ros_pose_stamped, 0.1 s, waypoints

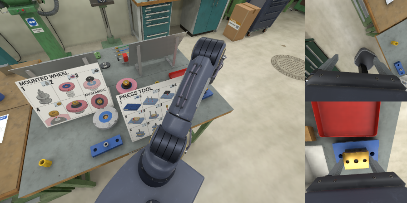R 111 -730 78, 0 0 -100, -44 -90 0, 76. L 359 478 327, 0 0 -100, 42 -91 0, 110. Base. Head -52 55. Camera 16 -58 739, 36 -45 -82, -78 -62 0
right_pose: {position: {x: 0.1113, y: -0.7297, z: 0.0776}, orientation: {x: -0.975, y: 0.224, z: 0.000, w: 0.001}}
right_gripper: {position: 0.0758}
left_pose: {position: {x: 0.3592, y: 0.4781, z: 0.3272}, orientation: {x: -0.976, y: -0.217, z: -0.001, w: 0.001}}
left_gripper: {position: 0.1100}
base: {forward: 0.0000, left: 0.0000, turn_left: 0.000}
head: {pan: -0.902, tilt: 0.954}

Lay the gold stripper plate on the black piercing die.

right_pose: {position: {x: 0.1103, y: -0.7298, z: 0.0682}, orientation: {x: -0.974, y: 0.227, z: 0.001, w: 0.001}}
right_gripper: {position: 0.0658}
left_pose: {position: {x: 0.3594, y: 0.4784, z: 0.3270}, orientation: {x: -0.978, y: -0.210, z: -0.001, w: 0.000}}
base: {forward: 0.0006, left: 0.0007, turn_left: 0.001}
head: {pan: -0.893, tilt: 0.953}
